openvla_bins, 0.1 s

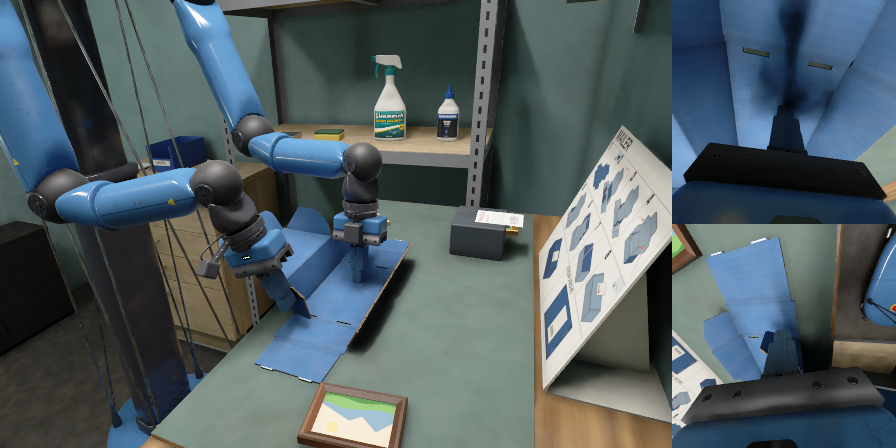R -84 130 686, 42 84 34, -83 21 51, 0. L 46 102 813, -1 97 24, 91 11 -40, 0. Base. Camera 1320, -5 -92 -39

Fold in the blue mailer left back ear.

135 122 138 128 128 128 0 128 128 128 128 128 128 1 128 128 128
